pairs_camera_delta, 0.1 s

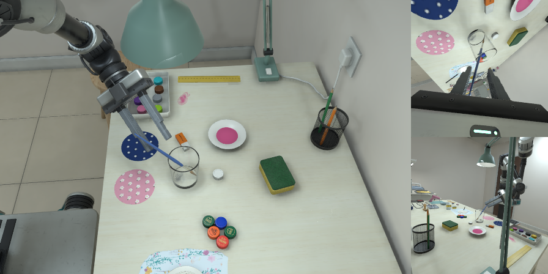R -117 9 860, 54 84 4, 82 -52 -25, 45. Camera 824, 0 -62 -78

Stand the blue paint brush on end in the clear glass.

position x=-1 y=-1 z=+0 grip=+2
